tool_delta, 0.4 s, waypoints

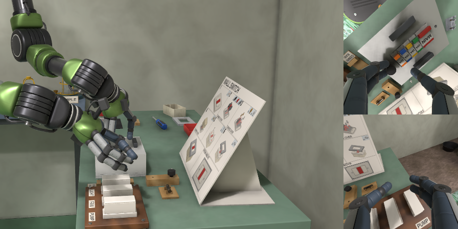R -95 325 985, 80 57 -16, -20 0 -98, 37, tips 0 -28 145, 12 27 146, -12 26 146. L -135 366 1273, 16 96 21, 55 -27 79, 47, tips 0 30 145, 12 -33 147, -12 -35 147. Base. Camera 468, 0 22 98, 100 -2 0

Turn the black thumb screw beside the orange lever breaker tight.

R501497499500500500501t500500500i500500500m500500500 L502482498499501501495t500500500i500504500m500507500 B500500501
